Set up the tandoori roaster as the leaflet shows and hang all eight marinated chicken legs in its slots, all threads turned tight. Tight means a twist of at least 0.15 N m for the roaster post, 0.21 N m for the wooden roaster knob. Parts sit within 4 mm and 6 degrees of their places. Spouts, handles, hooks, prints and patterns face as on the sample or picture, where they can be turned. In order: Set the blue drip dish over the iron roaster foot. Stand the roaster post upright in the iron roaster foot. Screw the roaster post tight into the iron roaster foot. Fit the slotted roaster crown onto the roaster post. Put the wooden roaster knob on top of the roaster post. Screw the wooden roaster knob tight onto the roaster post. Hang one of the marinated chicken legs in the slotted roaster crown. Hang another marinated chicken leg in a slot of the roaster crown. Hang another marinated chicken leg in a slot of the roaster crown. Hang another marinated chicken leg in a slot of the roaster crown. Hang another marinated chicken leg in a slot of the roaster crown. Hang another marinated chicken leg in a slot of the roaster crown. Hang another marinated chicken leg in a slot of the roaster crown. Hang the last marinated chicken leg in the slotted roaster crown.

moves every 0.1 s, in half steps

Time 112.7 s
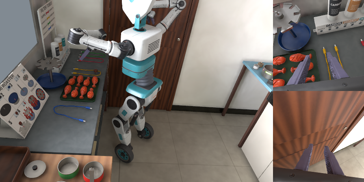C535 R552651745535571561587501450036e603597709 L410699628441581501503501600053e419628561

L569570547500506493500
L569568547502506494500
L568568546502506494500e496524599
L563564543500504493500e500530592
L555554537499504494500e503534577
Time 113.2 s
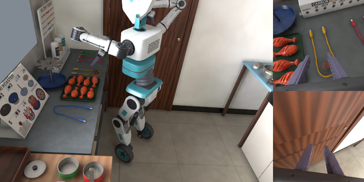C535 R552651745535571561587501450036e603597709 L430720642446584504508501600053e416636588

L545544530501504496500
L530530520
L518518512501502498500
L508508506
hold
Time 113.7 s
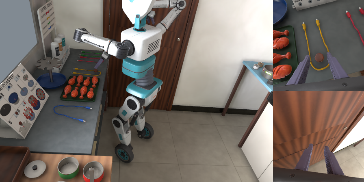C535 R552651745535571561587501450036e603597709 L436726646447585505509500600053e418641599

hold
hold
L497506501
L494516501
L492528502
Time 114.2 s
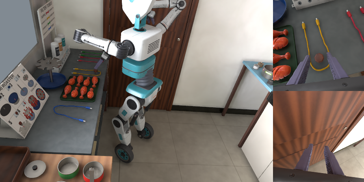C535 R552651745535571561587501450036e603597709 L436727646447585505509500600053e417642598

L489536502
L489538502
L490534500
L492526502
L494520501
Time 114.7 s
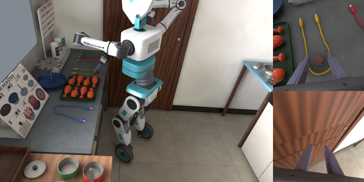C535 R551651745535571561587501450036e603597709 L433736647447585505509500600053e417648599

L496514499
L497510501
Le501496503
hold
hold
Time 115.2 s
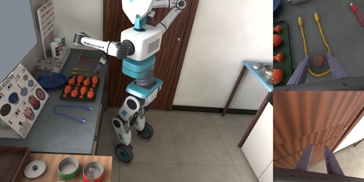C535 R552651745535571561587501450036e603597709 L432739647447585505510500600053e417649599

hold
L500500500500500500460
L500500500500500500460
L500500500500500500460
hold
hold
L500500500500500500464
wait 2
L500496500
